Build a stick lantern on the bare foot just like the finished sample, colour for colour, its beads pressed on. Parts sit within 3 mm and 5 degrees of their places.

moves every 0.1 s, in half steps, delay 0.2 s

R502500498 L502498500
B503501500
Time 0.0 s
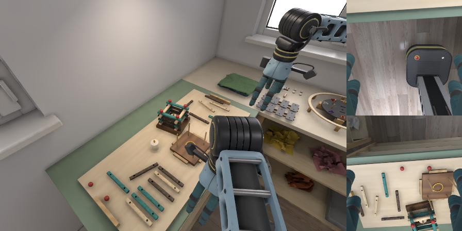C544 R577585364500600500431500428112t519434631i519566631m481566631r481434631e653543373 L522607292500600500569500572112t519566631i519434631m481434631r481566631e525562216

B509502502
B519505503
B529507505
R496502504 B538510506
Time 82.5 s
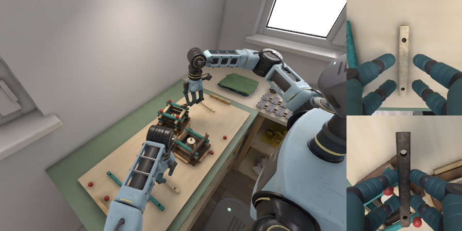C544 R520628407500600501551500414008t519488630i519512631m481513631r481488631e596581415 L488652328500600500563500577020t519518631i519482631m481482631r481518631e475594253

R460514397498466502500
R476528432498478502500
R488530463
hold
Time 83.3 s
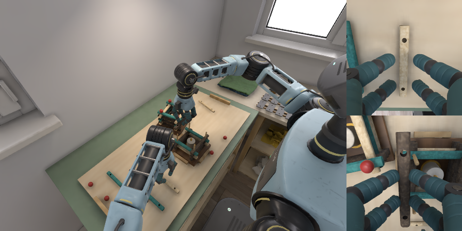C544 R509630382500600500577500436008t519488630i519512631m481513631r481488631e581580407 L488652328500600500563500577020t519518631i519482631m481482631r481518631e475594253

hold
hold
R504500502
hold
R506500502
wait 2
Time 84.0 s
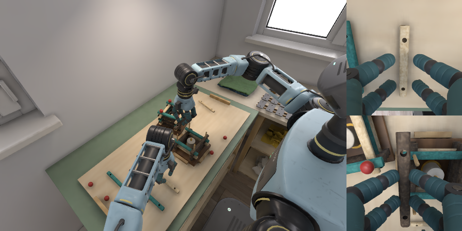C544 R509631382500600500577500436008t519488630i519512631m481513631r481488631e581580408 L488652328500600500563500577020t519518631i519482631m481482631r481518631e475594253

hold
R501500486 L506506496
R500504472500502500500 L510514493500502500500
R500508460500504500500 L513528489
R501514458 L515536487500504502500e500506494
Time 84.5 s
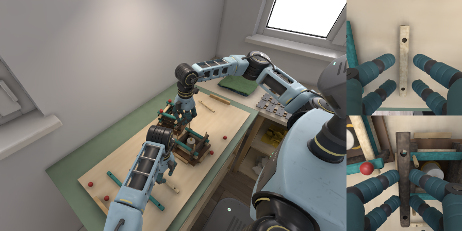C544 R510631382500600500577500436008t519488630i519512631m481513631r481488631e582580408 L488652328500600500563500577020t519518631i519482631m481482631r481518631e475594253

R500520468 L513540489
R501526482500502500500 L508538492
R502542494 L504534496
R502556498 L502526500
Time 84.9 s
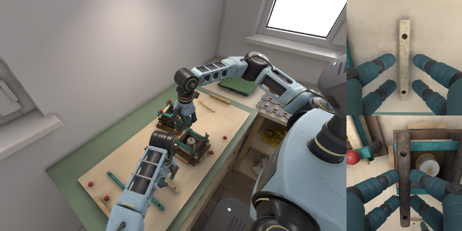C544 R509632376500600500576500435008t519488630i519512631m481513631r481488631e579580406 L490656326500600500564500577020t519518631i519482631m481482631r481518631e475596252

R502562500 L502516500
R502558500
R504540500
hold
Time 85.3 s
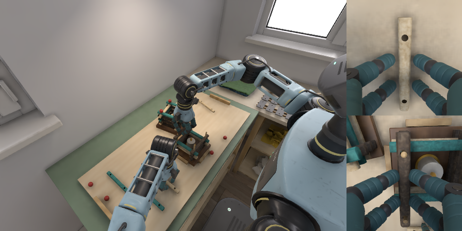C544 R509640375500600500575500434008t519488630i519512631m481513631r481488631e579584407 L490662326499600500565501576020t519518631i519482631m481482631r481518631e475597252

Lr500501500
hold
Li500500499
hold
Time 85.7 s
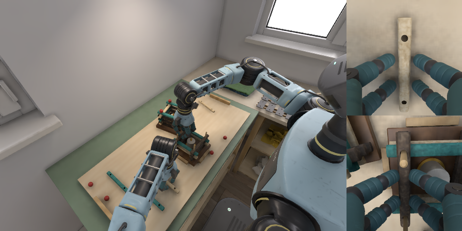C544 R509645375500600500575500434008t519488630i519512631m481513631r481488631e579586407 L490662326499600500565501576020t519518631i519482631m481482631r481518631e475597252

Rt500506498i500490496m500491496r500510496 Lt500496501i500505500m500504501r500496501
Rt500499500i500499500m500499500r500500499 Lt500496500i500504500r500496500
Rt500498500i500502500m500502500r500498500 Lt500495500i500504500m500504500r500495500
Rt500496500i500504500m500504500r500496500 L502502498500500500500t500495500i500505500m500505500r500494500
Lt500497500m500506500
Lt500501500i500499500r500494500
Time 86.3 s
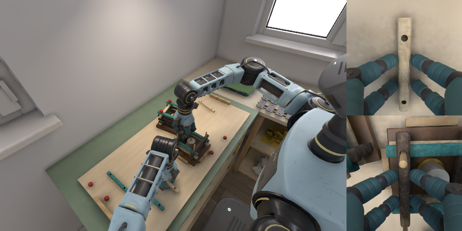C544 R509645375500600500575500434011t519486631i519513631m481514631r481487631e579586407 L490662326500600500565500576014t518515631i519485631m481485631r481517631e475597252

Ri500502500r500498500 Lt500496498i500505498m500505498r500494498
Rt500499500m500501500r500498500 Lt500490496i500513495m500512494r500487494
Lt500486494i500520491m500518490r500480490
Ri500501500 L500502498i500520491m500518491r500479490
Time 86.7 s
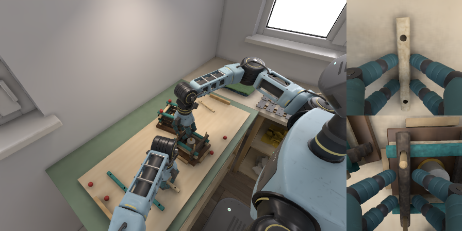C544 R509645375500600500575500434017t519483631i519517631m481517631r481484631e579586407 L490662326500600500565500576012t518514632i519485632m481487632r481515632e475597252

R500490498 L500498498
R500474500 L500490498
R504446504500494500500 L502478500m500518491
R509414515500486500500 L504466504
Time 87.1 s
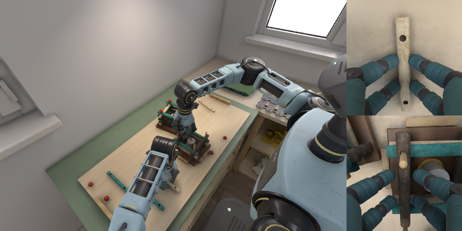C544 R509645375500600500575500434020t519482631i519518631m481518631r481482631e579586407 L490662326500600500565500576008t519512631i519487631m481489631r481513631e475597252

R524404537500474500500 L509456517
R540414569500462500500 L516450533
R556448602500448500500 L523444553
R569486626500434500500 L532438570
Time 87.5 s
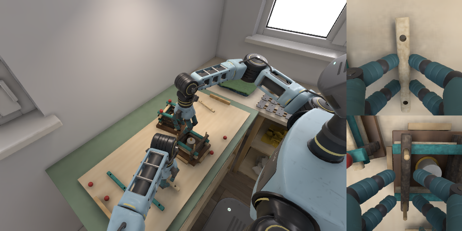C544 R510635377500600500579500439020t519482631i519518631m481518631r481482631e580582408 L490658326500600500565500576008t519512631i519487631m481489631r481513631e475596252

R576522641502424500500 L537432584500498500500
R579544645502416500500 L539430588
R579556645502412500500e592532534 L541428591
R579562645502410498500 L541428589e520462595
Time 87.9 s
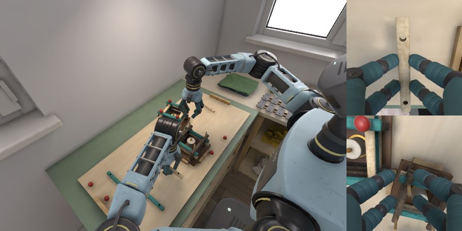C544 R519630395500600499594500467020t519482631i519518631m481518631r481482631e593582414 L494649336500600500565500576008t519512631i519487631m481489631r481513631e474592263

R578564643502412498500 L537434582
R578564643502414498500 L534442574
R576562639502422500500 L527454558
R574558635502432500500 L520466541
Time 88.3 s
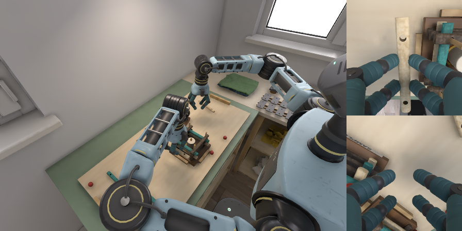C544 R530638415500600500600500508020t519482631i519518631m481518631r481482631e608587419 L499639349500600499564501577008t519512631i519487631m481489631r481513631e477587278

R565550616502448500500 L511478525
R549538587502464500500
R531524556502478500500
hold
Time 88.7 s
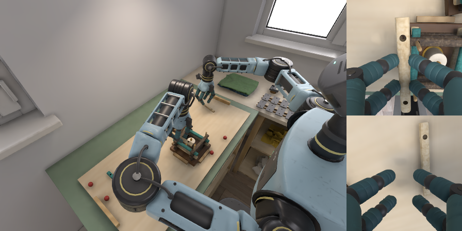C544 R543649440500600499586500551020t519482631i519518631m481518631r481482631e617592421 L504631359500600500564501577008t519512631i519487631m481489631r481513631e480584286

hold
hold
R502498498
hold
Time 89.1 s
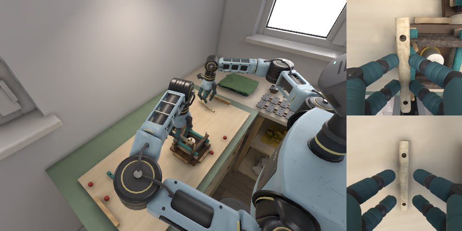C544 R547652447500600500581500559020t519482631i519518631m481518631r481482631e619594421 L504631359500600500564500577008t519512631i519487631m481489631r481513631e480584287

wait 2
R498498496 L500498496
R498496494
hold
L500500496
hold
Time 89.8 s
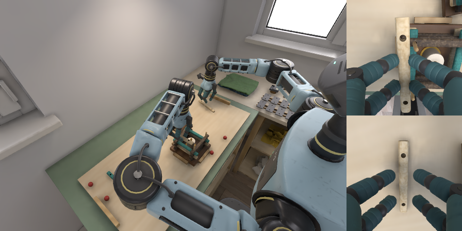C544 R547652447500600500581500559020t519482631i519518631m481518631r481482631e619594421 L504631359500600500564500577008t519512631i519487631m481489631r481513631e480584287

hold
R502506494 L512502497
R505514490 L524504495500504500500
R509528487500502500500 L536508494500506500500
R511536485 L540512494500508498500
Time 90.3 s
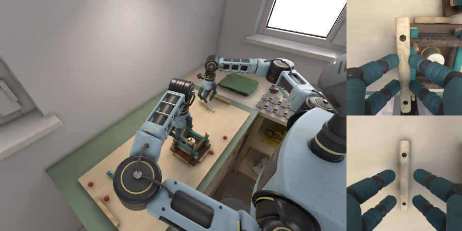C544 R547652447500600500581500559020t519482631i519518631m481518631r481482631e619594421 L504631359500600500564500577008t519512631i519487631m481489631r481513631e480584287

R509540487 L530516496
R505538490 L518522497
R502532494 L508532496500502500500
R500526496 L502542496
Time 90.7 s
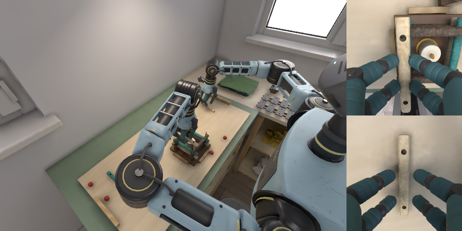C544 R548657445500600500581500558020t519482631i519518631m481518631r481482631e621595421 L510633359500600500567500575008t519512631i519487631m481489631r481513631e481584288

R500516498 L500548496
L500546498
L500532498
hold
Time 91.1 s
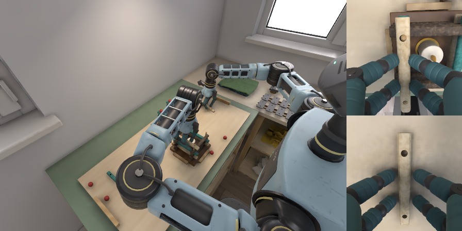C544 R548662444500600500581500558020t519482631i519518631m481518631r481482631e621597421 L511639359500600500567500574008t519512631i519487631m481489631r481513631e480587289

Lt500488495i500520490
hold
hold
Rt500504500i500495500m500495500r500504500 Lt500494498i500510496m500509496r500490496
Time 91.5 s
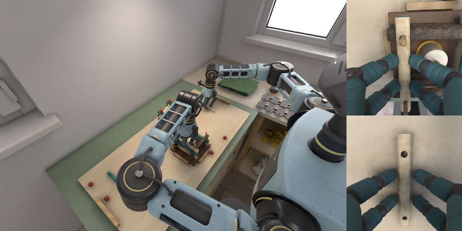C544 R548662444500600500581500558020t519482631i519518631m481518631r481482631e620597421 L511642359500600500567500574008t519512631i519487631m481489631r481513631e480589289

Lt500499500i500499500m500499500r500499500
Ri500494500m500495500r500504501 Lt500502500i500498500m500498500r500502500
R500500496t500504500i500494499m500495500r500504500 Lt500504500i500496500m500496500r500504500
Ri500493499m500499500r500505500 Lt500504500r500504500
Rt500504500i500493499r500500499
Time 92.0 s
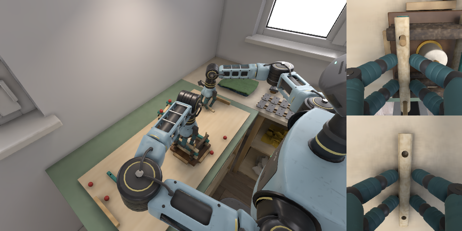C544 R548662445500600500581500558014t519486631i519517632m481514631r481485631e620597421 L511643359500600500567500574013t519513631i519485631m481486631r481515631e480589289

Rt500502499i500495498m500493498r500505498 Lt500502500m500498500
Rt500506497i500487495m500485494r500513495 Lt500502500m500498500
Rt500511494i500480490m500479490r500520491
Ri500480490r500520491
